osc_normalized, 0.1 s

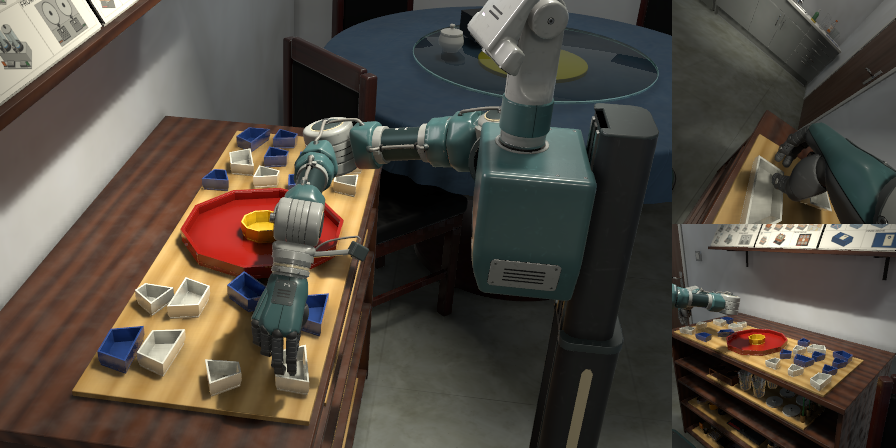R 378 165 72, 1 -1 -100, 8 100 -1, 14, tips 15 32 125, 24 62 125, 7 61 125, -10 40 66, -21 39 59. Base. Camera 174 1239 944, 11 -86 -49, -99 -14 3

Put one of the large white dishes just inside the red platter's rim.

[-0.005, 0.010, 0.001, 0.000, 0.000, 0.000, 0.70, 0.000, 0.000, 0.000, 0.000, 0.000, 0.000, 0.000, 0.000, 0.000, 0.000, 0.000, 0.000, 0.000, 0.000, 0.000, 0.000, 0.000, 0.000]
